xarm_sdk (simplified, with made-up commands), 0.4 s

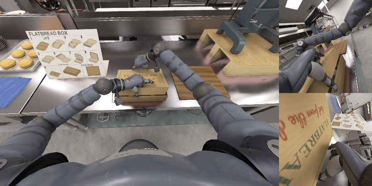R 649 -48 46, 37 -2 -93, 4 100 -1, 72, tips 14 -12 123, 14 105 123, 6 44 74, -10 40 66, -21 39 60. L 424 -58 104, 10 -54 -83, -40 75 -53, 76, tips 20 16 121, 15 -106 124, 6 -44 73, -10 -40 66, -22 -40 59. Base. Head -4 57. Camera 119 -5 538, 54 -4 -84, -7 -100 0
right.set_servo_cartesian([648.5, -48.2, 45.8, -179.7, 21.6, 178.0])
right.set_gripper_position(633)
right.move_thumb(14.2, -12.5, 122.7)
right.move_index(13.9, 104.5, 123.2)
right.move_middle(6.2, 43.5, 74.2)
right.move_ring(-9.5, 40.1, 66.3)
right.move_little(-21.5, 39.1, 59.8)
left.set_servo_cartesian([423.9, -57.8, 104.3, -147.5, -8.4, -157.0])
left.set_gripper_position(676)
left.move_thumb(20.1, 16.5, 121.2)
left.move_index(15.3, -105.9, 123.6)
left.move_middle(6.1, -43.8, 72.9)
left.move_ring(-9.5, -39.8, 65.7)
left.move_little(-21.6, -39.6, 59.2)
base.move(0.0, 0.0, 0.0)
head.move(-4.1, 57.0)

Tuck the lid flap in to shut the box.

right.set_servo_cartesian([647.1, -47.5, 45.3, -179.7, 21.5, 178.5])
right.set_gripper_position(608)
right.move_thumb(15.8, -12.0, 122.7)
right.move_index(17.6, 98.2, 125.4)
right.move_middle(6.2, 43.5, 74.3)
right.move_ring(-9.6, 40.1, 66.4)
right.move_little(-21.3, 39.1, 59.9)
left.set_servo_cartesian([439.2, -62.0, 95.0, -156.8, -0.2, -152.0])
left.set_gripper_position(537)
left.move_thumb(8.8, 11.5, 121.4)
left.move_index(15.3, -106.3, 123.5)
left.move_middle(6.1, -43.5, 74.4)
left.move_ring(-9.5, -39.8, 64.9)
left.move_little(-21.5, -39.6, 59.3)
